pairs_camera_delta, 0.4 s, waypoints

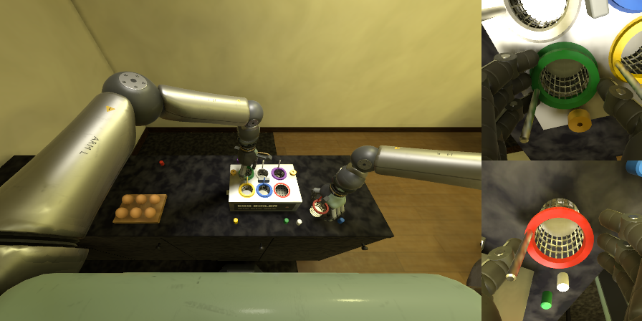R 347 197 689, 1 62 79, 52 67 -53, 69, tips 0 -45 145, 23 42 147, 0 42 146, -23 43 147. L 27 44 721, 1 62 78, -37 73 -58, 61, tips 0 43 145, 23 -29 147, 0 -36 147, -23 -28 147. Base. Head 0 52. Camera 1611, 0 -62 -79

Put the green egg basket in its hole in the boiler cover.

R: position x=+0 y=+0 z=+0 rotation rx=+0.1 ry=+0.0 rz=+0.0 grip=-22 thumb thumb_x=+0 thumb_y=+7 thumb_z=+0 index index_x=+0 index_y=-8 index_z=+0 middle middle_x=+0 middle_y=-8 middle_z=+0 ring ring_x=+0 ring_y=-8 ring_z=+0 | L: position x=-1 y=+4 z=+4 rotation rx=+0.1 ry=+0.1 rz=+0.0 grip=+5 thumb thumb_x=+0 thumb_y=+3 thumb_z=+0 index index_x=+0 index_y=-3 index_z=+0 middle middle_x=+0 middle_y=-3 middle_z=+0 ring ring_x=+0 ring_y=-3 ring_z=+0 | base forward=+0 left=+0 turn_left=+0.0 | head pan=-0.1 tilt=+0.0
